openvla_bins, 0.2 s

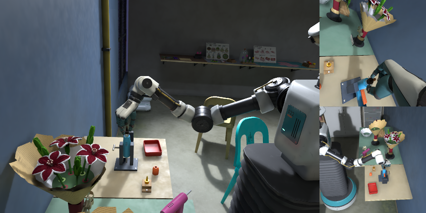R -151 109 995, -6 91 40, -69 25 -68, 12, tips 15 28 124, 15 66 126, 6 43 70, -10 40 64, -22 40 57. Base. Camera 697, 7 -92 -39

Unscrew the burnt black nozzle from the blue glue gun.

128 128 128 122 207 162 30 128 128 128 128 128 128 128 128 129 128 128 128 128 128 128 128 128 128
